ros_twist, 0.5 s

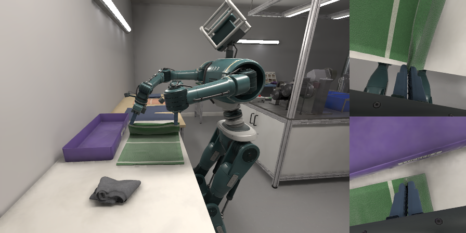R 559 -18 954, 41 -3 -91, -6 -100 1, 4. L 310 2 952, 0 0 -100, -5 -100 0, 4. Base. Camera 426 918 1276, -11 -95 -30, -99 11 1

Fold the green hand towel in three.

right_twist: {linear: {x: 0.008, y: 0.116, z: -0.080}, angular: {x: 0.00, y: 0.00, z: 0.00}}
right_gripper: {position: 0.000}
left_twist: {linear: {x: 0.006, y: 0.116, z: -0.080}, angular: {x: 0.00, y: 0.00, z: 0.00}}
left_gripper: {position: 0.000}
cmd_vel: {linear: {x: 0.000, y: 0.000}, angular: {z: 0.000}}
